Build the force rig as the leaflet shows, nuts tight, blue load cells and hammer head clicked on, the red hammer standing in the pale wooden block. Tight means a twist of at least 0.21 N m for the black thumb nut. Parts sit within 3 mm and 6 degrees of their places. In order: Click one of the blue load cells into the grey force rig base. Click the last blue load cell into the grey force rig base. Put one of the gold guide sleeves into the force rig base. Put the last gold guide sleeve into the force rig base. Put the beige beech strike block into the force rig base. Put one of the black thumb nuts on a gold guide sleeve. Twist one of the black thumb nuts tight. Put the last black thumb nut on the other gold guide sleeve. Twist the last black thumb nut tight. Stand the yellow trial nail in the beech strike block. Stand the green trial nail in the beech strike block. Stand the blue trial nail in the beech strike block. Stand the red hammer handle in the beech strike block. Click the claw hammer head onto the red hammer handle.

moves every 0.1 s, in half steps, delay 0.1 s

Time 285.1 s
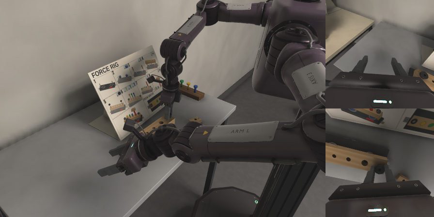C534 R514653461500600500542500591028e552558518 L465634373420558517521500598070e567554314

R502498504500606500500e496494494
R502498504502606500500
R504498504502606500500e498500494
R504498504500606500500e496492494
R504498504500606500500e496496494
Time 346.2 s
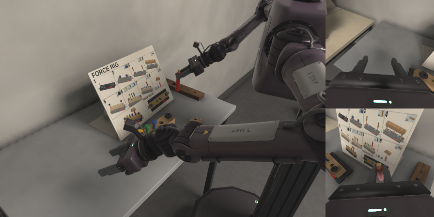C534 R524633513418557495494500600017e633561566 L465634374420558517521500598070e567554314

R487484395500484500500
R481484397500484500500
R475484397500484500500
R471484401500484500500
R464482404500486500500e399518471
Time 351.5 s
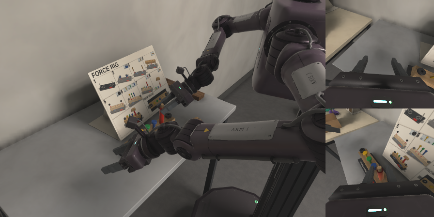C534 R504636451424557471464500593032e579580547 L469635378422560518525504597069e567554314

R507408528500506500500 L557512571479526487500
R509424558500510500500 L553510566477528487500
R512444583500510500500e550464542 L551510562479528487500
R514456595500512500500e560460545 L549510560478530489500
R514458599500514500500 L547510558480530489500
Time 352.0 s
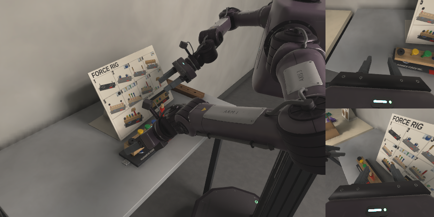C534 R506616465422557476471500596069e587572555 L483639396435573522550518585048e559554316

R514458599500514500500 L546510554481530487500
R514458599500516500500 L544508552483530487500
R514460599500516500500 L542508550484532489500
R516460597500516500500 L544510550484534489500
R516458597500516500500 L544508550485534487500e434496539
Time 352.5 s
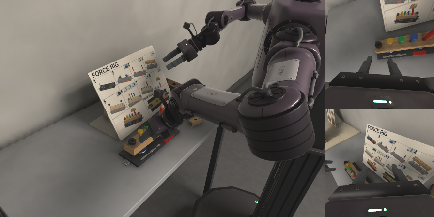C534 R509605492419557487484500599070e607563565 L494642411451583526574525562048e545555321

R514458599500514500500 L542508548485532487500e432492547
R514458599500514500500 L540508546486532489500e438490549
R514458597500514500500 L542508548488534489500
R516460595500512500500 L540506546490536490500
R514466589500512500500 L540506546492536490500
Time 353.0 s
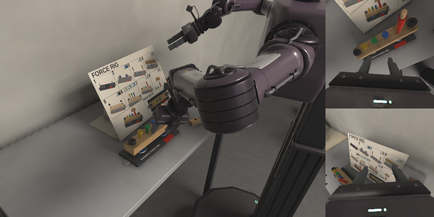C534 R512594519418557498498500600070e628555567 L505644424469591528592522532048e529553333

R511494569502508500500 L542508546492536490500
R508518546502504500500 L542506546492536490500
R505518524 L540506546494536490500
R502508506500502500500 L540506546496536490500
L542506546498536490500e470498553
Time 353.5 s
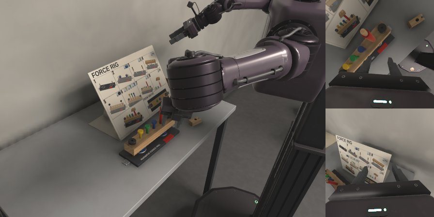C534 R514594533418557502503500600070e639553565 L516646437488595529599513497048e518553346

L542506546500536490500e472496553
L544506548500536490500
L544506548500536490500
L544506550502536490500
L544506550504536490500
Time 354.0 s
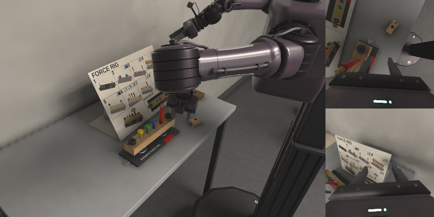C534 R514594533418557503504500600070e639553565 L528648451507595529593504463048e510553361

L546504552506536490500
R502498496 L550506554506536490500
L551506558506536490500
L551508560508534490500
L553514562510534490500
